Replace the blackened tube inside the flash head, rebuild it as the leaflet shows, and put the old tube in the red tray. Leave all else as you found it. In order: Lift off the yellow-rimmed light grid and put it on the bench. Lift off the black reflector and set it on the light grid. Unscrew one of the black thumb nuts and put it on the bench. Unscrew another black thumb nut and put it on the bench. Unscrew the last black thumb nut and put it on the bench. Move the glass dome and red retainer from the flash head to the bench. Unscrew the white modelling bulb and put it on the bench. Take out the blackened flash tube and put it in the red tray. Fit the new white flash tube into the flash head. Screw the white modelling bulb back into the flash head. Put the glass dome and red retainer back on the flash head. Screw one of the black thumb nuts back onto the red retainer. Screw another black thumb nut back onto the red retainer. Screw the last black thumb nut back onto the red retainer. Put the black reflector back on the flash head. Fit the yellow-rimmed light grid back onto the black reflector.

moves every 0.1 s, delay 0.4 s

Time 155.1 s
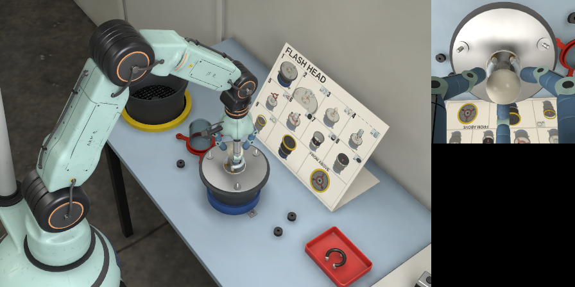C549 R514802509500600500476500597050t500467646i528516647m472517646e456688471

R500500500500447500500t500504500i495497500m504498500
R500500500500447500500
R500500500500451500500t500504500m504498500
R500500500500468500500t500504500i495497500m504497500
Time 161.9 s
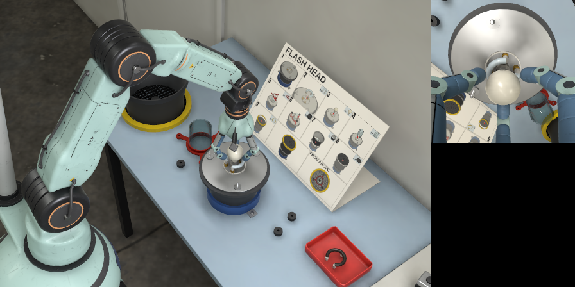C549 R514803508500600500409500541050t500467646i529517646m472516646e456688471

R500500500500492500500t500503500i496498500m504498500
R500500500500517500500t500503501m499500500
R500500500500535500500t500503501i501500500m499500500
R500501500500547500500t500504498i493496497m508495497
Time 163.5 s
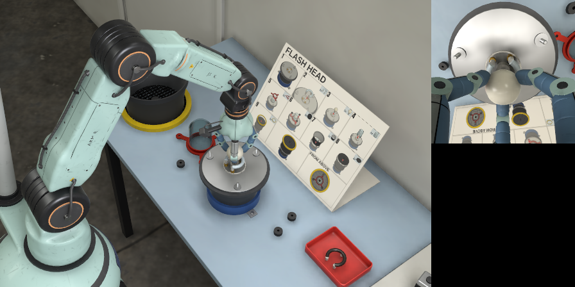C549 R514803509500600500529500596037t500474645i523512646m477513646e456688471

R500500499500555500500
R500500500500555499500
R500500500500556499500
R500500500500556500500
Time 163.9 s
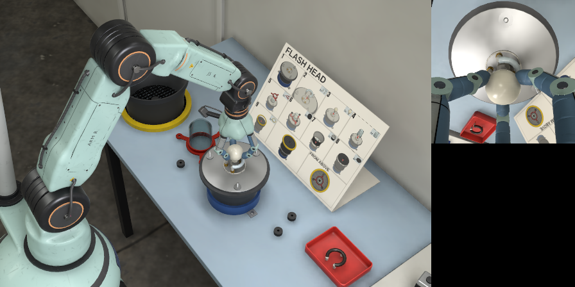C549 R514804509500600500590500543037t500474645i523512646m477513646e456688471

R500500500500555500500
R500500500500555500500
R500500500500554500500
R500500500499555500500
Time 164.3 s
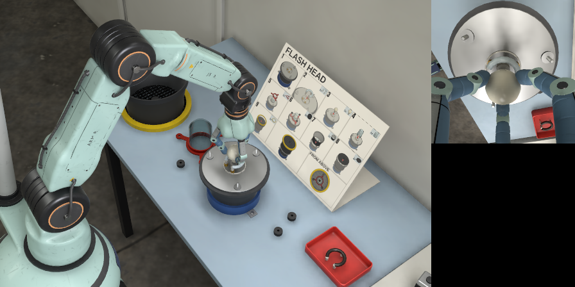C549 R514804509500600500592500462037t500474645i523512646m477513646e456689471

R500500500499555499500
R500500500500555499500
R500500500500554500500
R500500500500551500500
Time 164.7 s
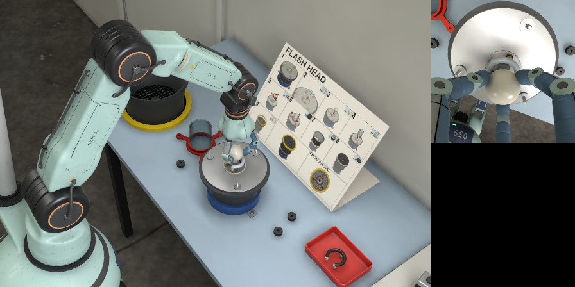C549 R514804509500600500534500406037t500474645i523512646m477513646e457689471

R500500500500543500500
R500500500500525500500
R500500500499508500500
Ri480491491m520490491
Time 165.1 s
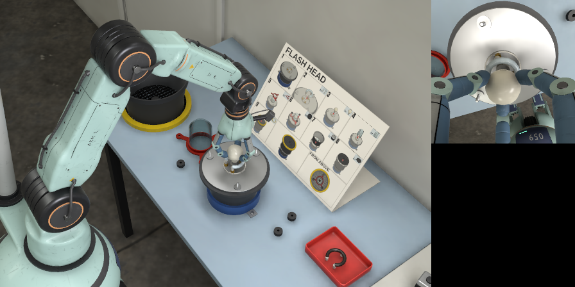C549 R514804509500600500456500410037t500474645i523512646m477513646e457689471

R500500500500500500500
Rt500511496i484493494m515492494
R500500499500499500500t500504499i495497498m505497498
R500500500500495500500t500499500i501500500m499500500
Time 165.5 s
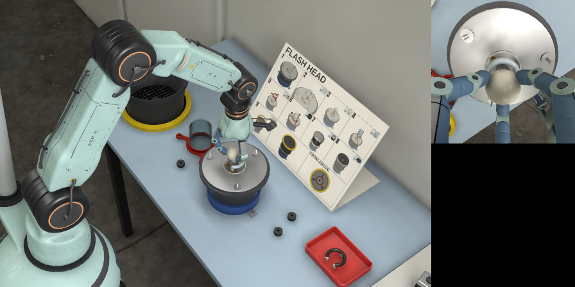C549 R514804509500600500437500423037t500474645i523513646m477513646e457689471

R500500500500479500500t500497500i503501500m498502500
R500500500500462500500t500496500i504502500m497502500
R500500500500454500500i503501500
R500500500500452501500i502501500m498502500
R500500500500452501500t500499500i502501500m498502500
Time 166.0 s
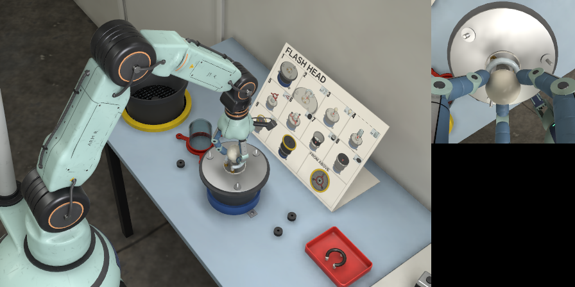C549 R514804509500600500449500414041t500472646i524514646m475513646e456689471

R500500500500451500500t500498500
R500500500500452500500i502501500
R500500500500451501500
R500500500500451501500i501501500
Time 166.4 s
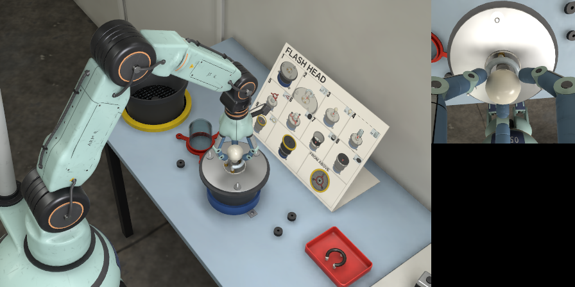C549 R514804509500600500518500402047t500469646i527515646m473516646e457689471

R500500500500450500500
R500500500501451500500
R500500500500451501500
R500500499500452501500
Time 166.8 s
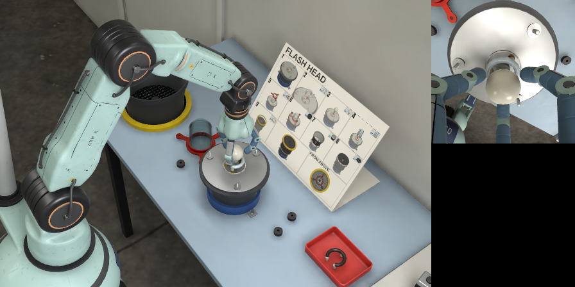C549 R514804509500600500579500439050t500467646i529516646m472516646e457689471

R500501500500451501500t500503500i496498500m504498500
R500500500500451500500
R500500500500455500500t500503500m504498500
R500500500500472500500t500503501i496498500m504498500
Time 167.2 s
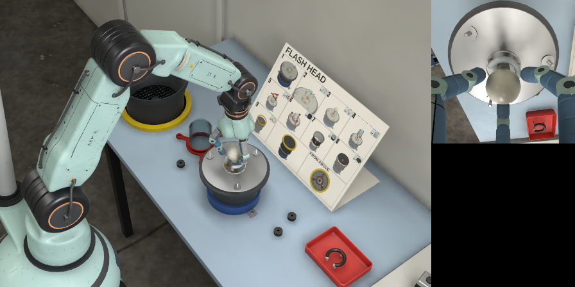C549 R514804509500600500600500508050t500467646i529516646m472516646e456689471

R500500500500492500500t500503500i496498500m504497500
R500500500500516500500t500504500
R500500500500534500500t500505500i501500500m499500500
R500500500500537500500t500502499i496498498m504497498
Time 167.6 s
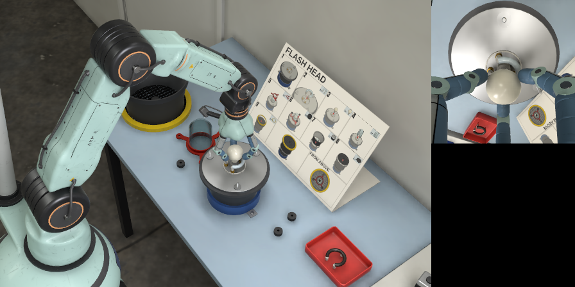C549 R514804508500600500577500564042t500471646i525515646m476514646e456689471

R500501500500533500500t500505498i491496497m509495496
R500501500500531500500t500507497i488494496m511493495
R500500500500530500500i489495496m510494496
R500500500500531500500
